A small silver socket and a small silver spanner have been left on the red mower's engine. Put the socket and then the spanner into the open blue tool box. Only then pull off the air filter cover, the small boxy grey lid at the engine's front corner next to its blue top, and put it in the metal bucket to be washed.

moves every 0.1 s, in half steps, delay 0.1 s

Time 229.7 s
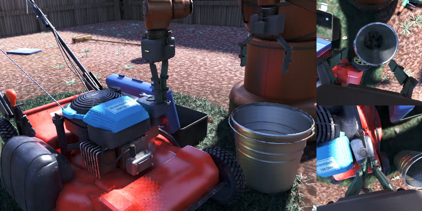C522 R498581471500600500570500571011e502506561 L588571496500600500571500430138e662532454

R500468502
R504438511e475472514
R513414529e464464532
R530418558
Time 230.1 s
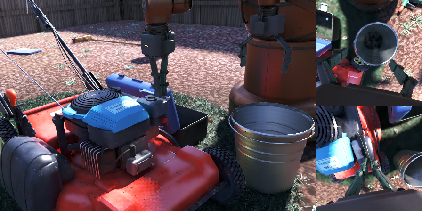C522 R499576472500600500570500571011e501505562 L588571496500600500571500430138e662532454

R545436588
R559464610
R565492622
R569514624
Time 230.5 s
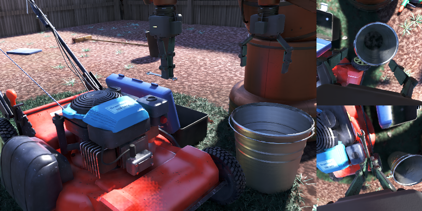C522 R506566486499600499570501571011e493502573 L588571496500600500571500430138e663531455

R567532624
R563548623
R557560622
R551570619
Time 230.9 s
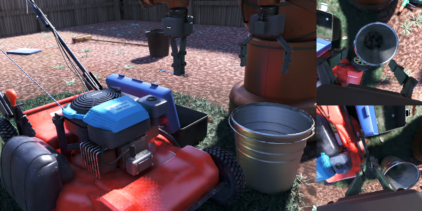C522 R517571507499600499570501571011e489507590 L588571496500600500571500430138e663531454

R544576616e501530596
R536584614e505526594
R526590611
R517594607
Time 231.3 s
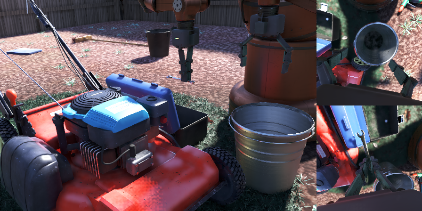C522 R524584526500600499570501571011e489513607 L588571496500600500571500430138e663531454

R507598603
R498604599
R492608596
R487610593
